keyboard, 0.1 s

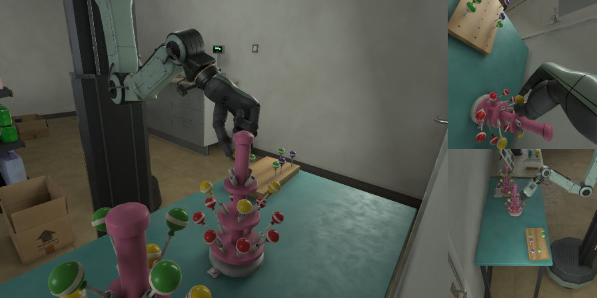R 40 201 544, 8 81 -58, 94 13 31, 11, tips 20 34 149, 21 74 150, 8 54 76, -13 52 68. Base. Camera 418, 1 35 94, 100 -3 0

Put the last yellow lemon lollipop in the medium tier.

> f7 s4 j1 x11
